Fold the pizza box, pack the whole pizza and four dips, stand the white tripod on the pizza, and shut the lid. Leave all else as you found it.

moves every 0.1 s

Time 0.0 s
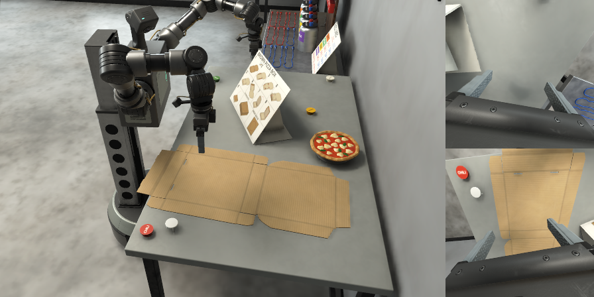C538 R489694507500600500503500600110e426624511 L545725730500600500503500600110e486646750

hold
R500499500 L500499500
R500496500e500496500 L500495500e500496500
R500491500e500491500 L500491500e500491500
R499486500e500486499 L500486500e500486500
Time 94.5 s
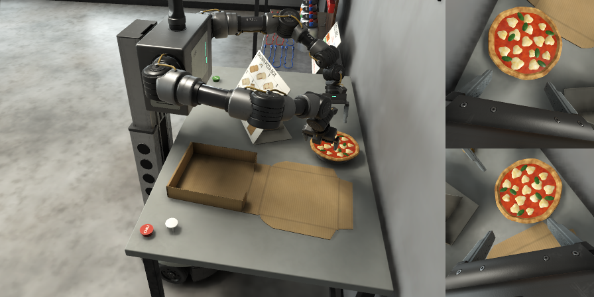C538 R607729547524586544587501451110e539648486 L627735596500587450400500500110e577647664

R525521489499500499500
R510507496
hold
hold
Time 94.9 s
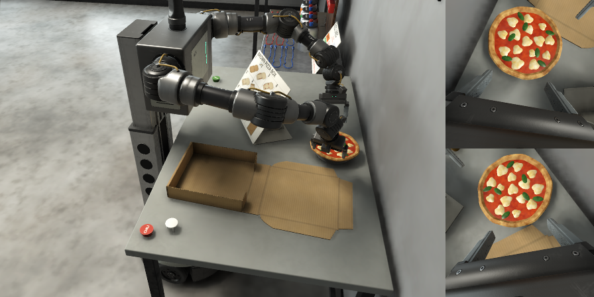C538 R613735545524587544587500451110e541652492 L627735596500587450400500500110e577647664

hold
hold
hold
R500500501
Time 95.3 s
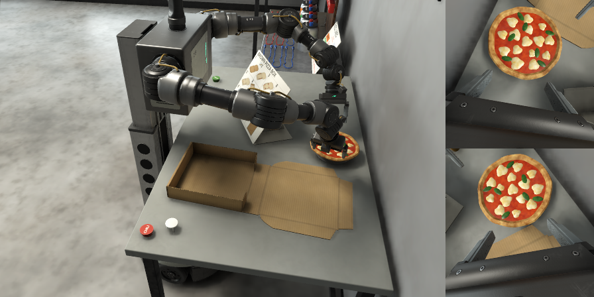C538 R613735545525587543587500451110e541652491 L627735596500587450400500500110e577647664

R500500501
L499500500
hold
hold
hold
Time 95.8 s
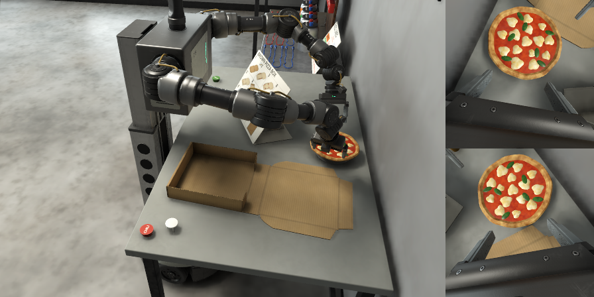C538 R613735545525587543587500451110e541652492 L627735596500587450400500500110e577647664

R499516501 L499515499
R498531502 L498531498500499500500
R499537503500501501500 L498537497
R503531505 L500532494
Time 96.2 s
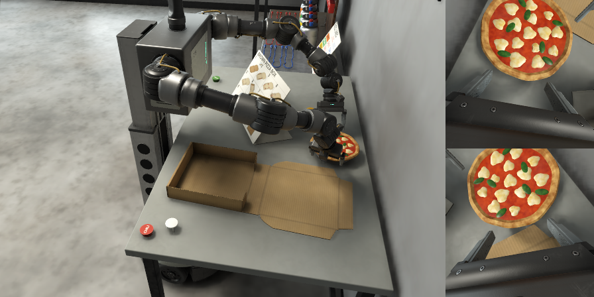C538 R613746546524587543587501450110e542659494 L626746595500587450400500499110e577654661

R504525508500500500500 L499526491
R505519511 L499519488
R506511511 L500510487
R505505511 L500505488
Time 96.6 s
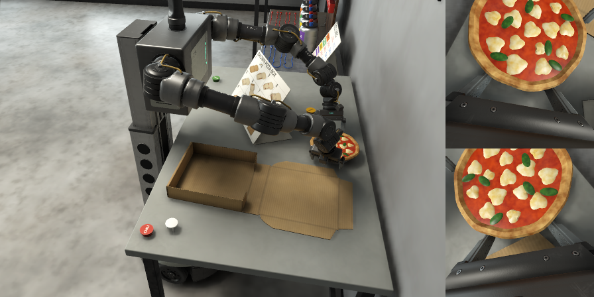C538 R616753550524587544587500451110e543665502 L626753590500587450400500499110e576661655

R504497507 L500497492
R502492502 L500491496
R501491502 L499491497
hold
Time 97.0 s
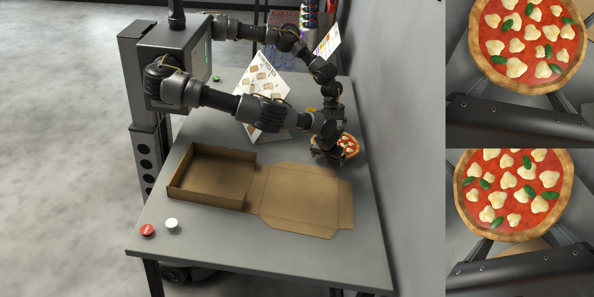C538 R616751551524587543587500450110e544664504 L626751589501587450400500498110e576660654

hold
hold
R500480502 L499481498
R500462501 L498462498
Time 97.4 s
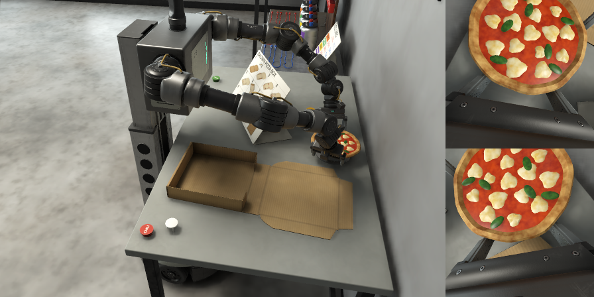C538 R617747551524587543587500450110e544663502 L627747589501587450400500498110e577658655

R499451499 L497452496
R496454497 L494454494
R496455491500498500500 L493455489500500500500
R495457486 L492457484500499500500
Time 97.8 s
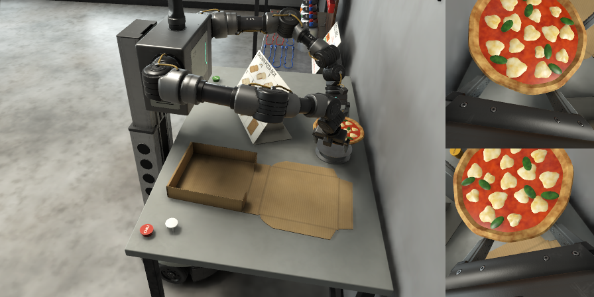C538 R615729548524587543587500451110e543650496 L625728586502587450400500497110e577645659

R493458483501497500500 L489458481500499500500
R492458481501497500500 L488458479500499500500
R491458481 L487458479500499500500
R491458481500498500500 L486459479499499500500
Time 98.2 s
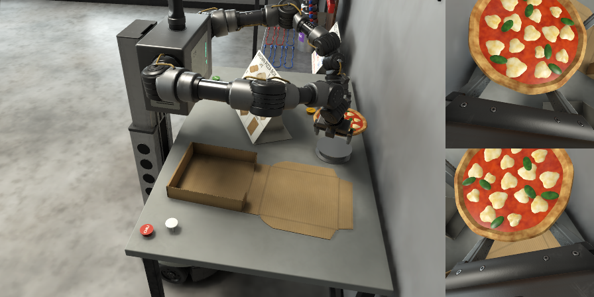C538 R612712540523587544589500454110e539638487 L620712578503587451400500494110e576634658

R489461482500497500500e487471483 L484462479499499501500
R487465482500497500500e485472482 L481465479500499501500
R481471482501497500500e483480478 L476471480500499500500
R476477482501497500500e480485474 L471477479500499500500
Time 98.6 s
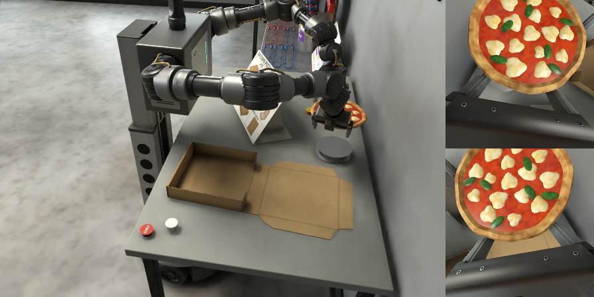C538 R605699532521587545591500458110e533628479 L613699570505587451400500490110e575625656

R470485483 L465485480500498500500
R466490483500497500500 L461490481499498500500
R463495484500497500500 L457496481499498500500
R461497484500497500500 L455498482e498493493
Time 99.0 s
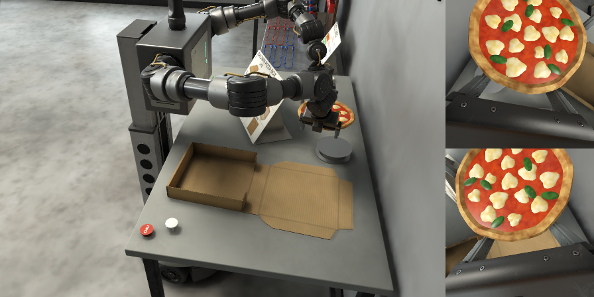C538 R591696524519587545592500461110e523625467 L597696563507587451401500486110e574622656

R459498484501497500500 L453498481500499500500
R459498484501496500500 L453498481500498500500
R459498483 L453498480500498500500
R459499484500497500500 L453499481499498501500
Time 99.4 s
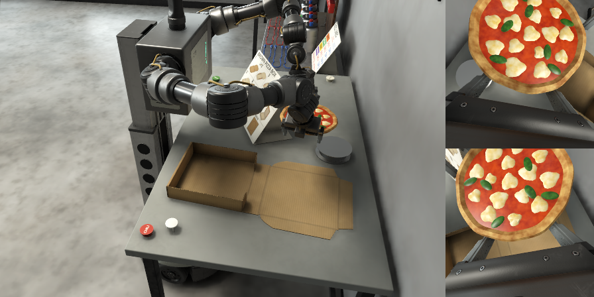C538 R575696516517587547594500465110e510625454 L579696555510587452402501481110e573619650

R460501486500497500500 L455501483499499501500
R461504489501497500500 L456504486499499500500
R463509492501497500500 L458509489
R464514495e475507485 L460515492500500500500e496502476
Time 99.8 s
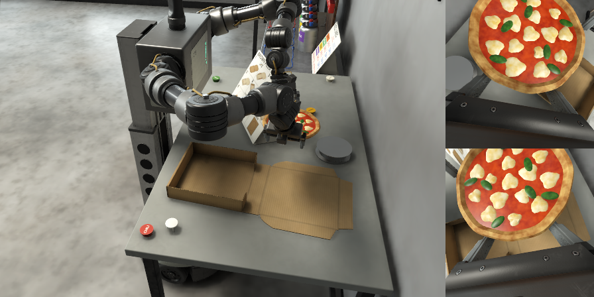C538 R559699511515587547595500469110e498627445 L562699550511587451402500478110e572619641

R467520501500499500500 L464521497e498506479
R469525505500499500500 L467525502
R471529509 L469530506
R471532511 L470534508
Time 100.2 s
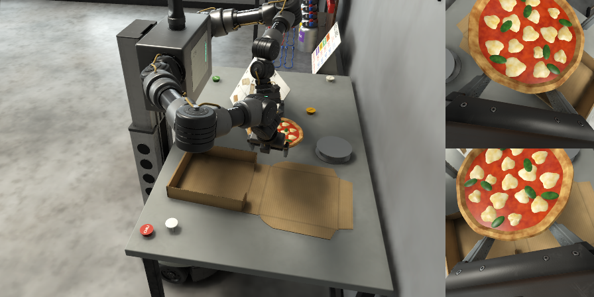C538 R547710512515587547595500469110e490633441 L548710551511587452402500478110e572623633

R471533511 L471534508
R473532510 L473532508
R482520507 L482520505
L492507502500500500500
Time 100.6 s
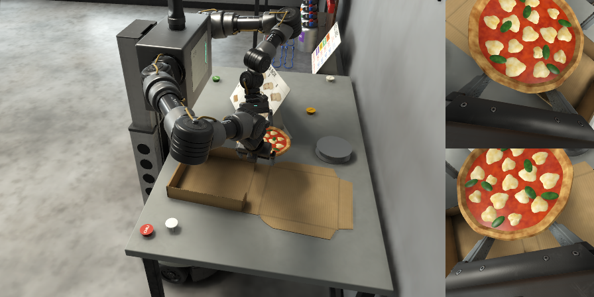C538 R538721515515587547595500469110e488640439 L540721554511587451402500478110e572633627

hold
R500499502
hold
hold
B499500499
